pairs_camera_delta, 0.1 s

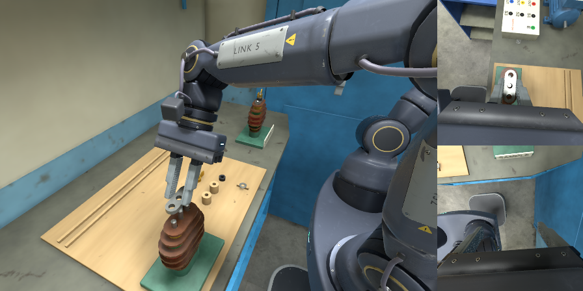R 389 -195 741, -2 83 56, 42 -50 76, 110. L -70 86 404, -24 97 11, -90 -26 35, 23. Base. Camera 534, 2 -83 -56

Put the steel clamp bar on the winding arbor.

R: position x=+0 y=+0 z=+0 | L: position x=+0 y=+1 z=+2 grip=-9 | base forward=+0 left=+0 turn_left=+0.0
